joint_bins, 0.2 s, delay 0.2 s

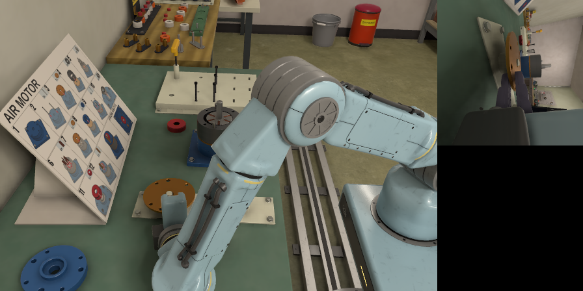R joints -28 56 1 99 -106 104 34, 574 71 9, 25 -95 -21, 5 -20 98, 8. Torso joints 484. Base. Camera 463 624 574, 3 -81 -58, -100 -5 2

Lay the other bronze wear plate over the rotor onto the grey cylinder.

127 123 127 129 129 128 124 0 128 128 128 128
